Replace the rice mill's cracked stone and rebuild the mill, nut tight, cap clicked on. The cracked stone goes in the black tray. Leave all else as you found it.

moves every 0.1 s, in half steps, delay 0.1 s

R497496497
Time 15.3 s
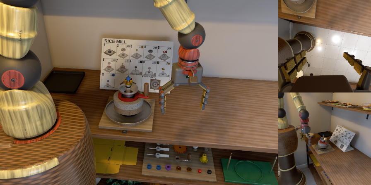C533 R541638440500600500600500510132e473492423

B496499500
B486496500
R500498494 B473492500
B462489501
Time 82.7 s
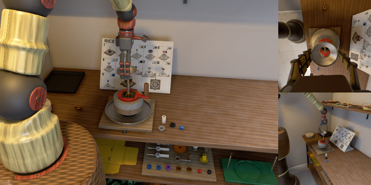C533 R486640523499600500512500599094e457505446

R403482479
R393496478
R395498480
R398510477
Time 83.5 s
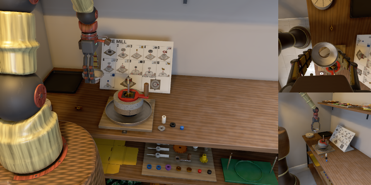C533 R448646516500600500512500599094e440500443

R453592488
R466598489
R474598492
R481600493
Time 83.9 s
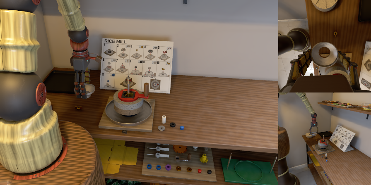C533 R438669514500600499512501599094e435513454

R489602495
R494600494
R497592497
R500570497
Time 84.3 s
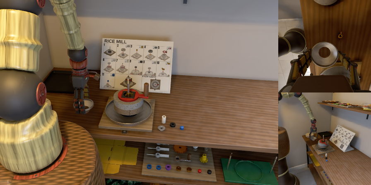C533 R436688513499600499512501599094e434525462

R501550499
R504530498
R503522497501500499517
R501510499
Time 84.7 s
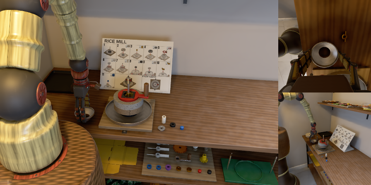C533 R436699513500600500512500599094e434535467

R500504497
hold
hold
hold
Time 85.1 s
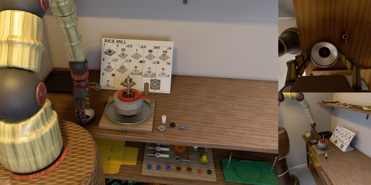C533 R436700513500600500512500599111e434536468

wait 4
R501496499
hold
hold
R501476499
R501450499
R504420498
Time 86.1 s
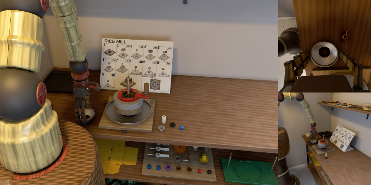C533 R436697513500600500512500599111e434532466

R506404497
R508394500
R511392503
R518394504
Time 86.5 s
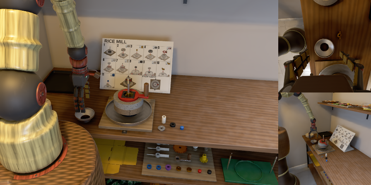C533 R437677513500600501512499599111e435517456

R523394505499500501507
R533398506
R544402509
R560410510
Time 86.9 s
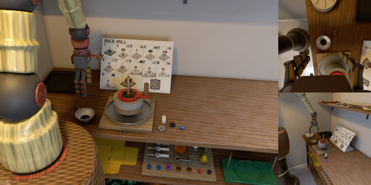C533 R443656514499600501512499599113e438504446

R572422511
R585442515
R595460516
R602478518
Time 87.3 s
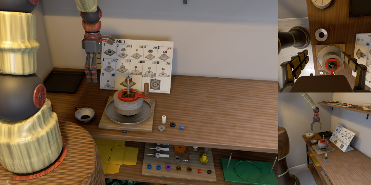C533 R458641517499600500512500599118e445500442

R604492519
R604498519
R598506516
R579528513
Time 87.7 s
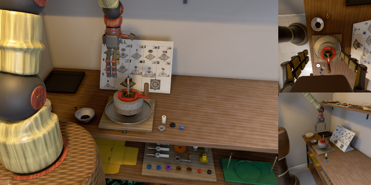C533 R480640522498600500512500599118e456505446

R554554507
R526576502
R506588500
R497592497
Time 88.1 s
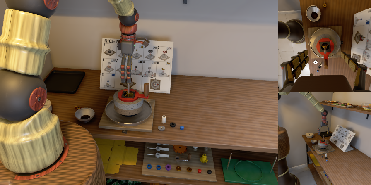C533 R491653524498600499512501599118e462515453

R496588496
R496570496
R496552496
R497538497
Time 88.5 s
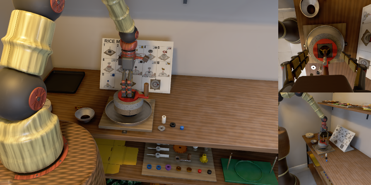C533 R491670524499600499512501599118e464524458

R497530497
R499514499
hold
hold
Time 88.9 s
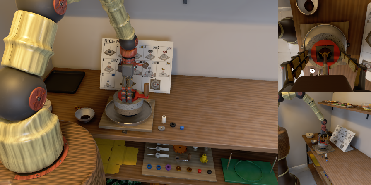C533 R491676524499600500512500599118e465527460

R497496497501500499460
R497496497500500500460
R497496497500500500460
hold
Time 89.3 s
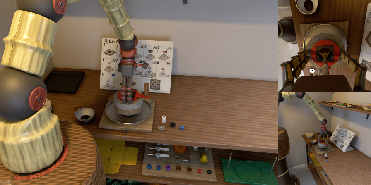C533 R490676524499600500512500599117e465527460

R499498499500500500460
R498496496500500500460
R497498494500500500490
R497498494500500500490
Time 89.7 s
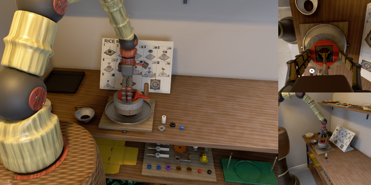C533 R491676524499600500512500599105e465527460

R497498494500500500490
hold
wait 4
R498474496
R498446496
